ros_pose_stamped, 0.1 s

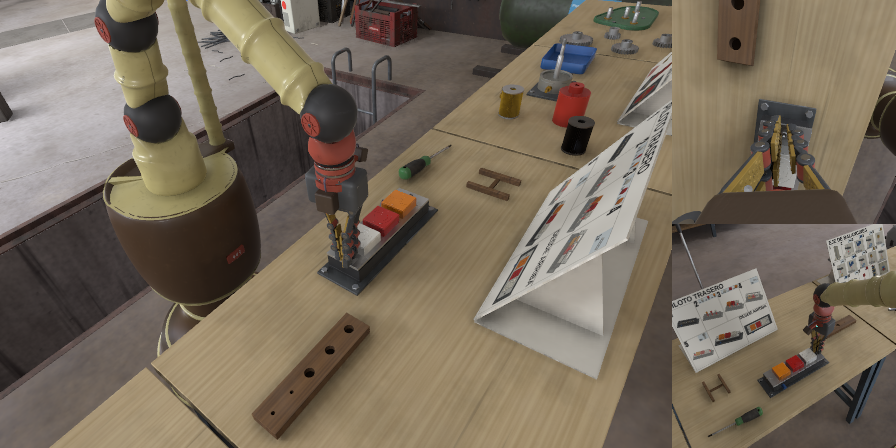R 622 -25 64, 1 0 -100, -98 -19 -1, 8. Base. Camera 1005 -461 628, -51 56 -65, 78 62 -8
pose: {position: {x: 0.6221, y: -0.0254, z: 0.0644}, orientation: {x: -0.772, y: 0.635, z: -0.003, w: 0.004}}
gripper: {position: 0.0077}
base: {forward: 0.0000, left: 0.0000, turn_left: 0.000}

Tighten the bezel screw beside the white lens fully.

pose: {position: {x: 0.6209, y: -0.0257, z: 0.0630}, orientation: {x: -0.686, y: 0.728, z: -0.003, w: 0.003}}
gripper: {position: 0.0000}
base: {forward: 0.0000, left: 0.0001, turn_left: 0.000}
